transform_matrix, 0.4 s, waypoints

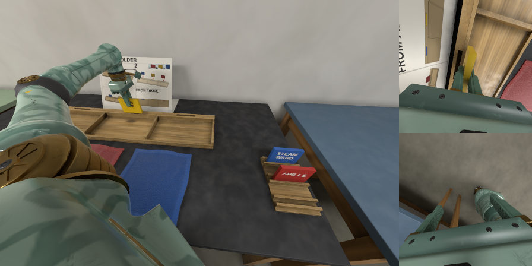R 265 -491 179, -1 0 -100, -100 -2 1, 110. L 337 729 105, 1 -2 -100, -78 -63 0, 11. Base. Head 45 43. Camera 161 59 454, 52 51 -68, 70 -71 0
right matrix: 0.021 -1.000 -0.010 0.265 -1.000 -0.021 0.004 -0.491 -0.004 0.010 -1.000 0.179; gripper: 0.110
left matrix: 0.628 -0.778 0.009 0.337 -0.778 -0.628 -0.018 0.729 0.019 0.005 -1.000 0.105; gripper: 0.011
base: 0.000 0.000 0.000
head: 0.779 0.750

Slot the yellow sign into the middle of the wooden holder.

right matrix: 0.018 -1.000 -0.003 0.265 -1.000 -0.018 0.011 -0.491 -0.011 0.003 -1.000 0.179
left matrix: 0.623 -0.782 0.009 0.334 -0.782 -0.623 -0.006 0.766 0.010 -0.003 -1.000 0.105; gripper: 0.000
base: -0.001 0.000 0.000
head: 0.776 0.751
